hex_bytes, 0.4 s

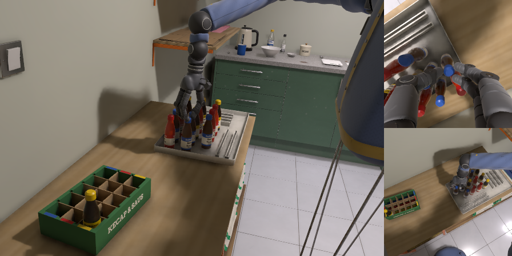R 23 496 1295, -6 100 -5, -73 -8 -67, 22, tips 0 -23 176, 15 22 178, -15 21 178. Base. Camera 663, 3 39 92, 100 -7 0

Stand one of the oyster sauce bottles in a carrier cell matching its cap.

7FB802871800800800E308008098008007FE8018007EF808800800800
